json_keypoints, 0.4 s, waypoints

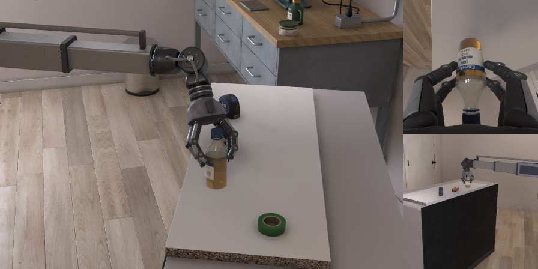R 253 -936 100, -40 -51 -76, 79 -61 0, 47, tips 18 -31 146, 18 32 146, -18 30 146, -18 -31 146. Camera -839 -1549 818, 76 46 -46, 52 -86 1
{"arm": {"points": [300.4, -874.9, 191.9, 226.6, -915.7, 100.3, 279.2, -956.4, 100.2], "thumb": [18.4, -30.8, 146.1], "index": [18.4, 31.8, 146.3], "middle": [-18.4, 30.1, 146.4], "ring": [-18.4, -31.0, 146.3]}}

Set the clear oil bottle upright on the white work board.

{"arm": {"points": [307.4, -865.6, 192.3, 226.2, -900.8, 100.7, 293.6, -953.0, 100.7], "thumb": [18.4, -42.9, 146.1], "index": [18.4, 43.4, 146.3], "middle": [-18.4, 44.8, 146.4], "ring": [-18.4, -43.9, 146.3]}}
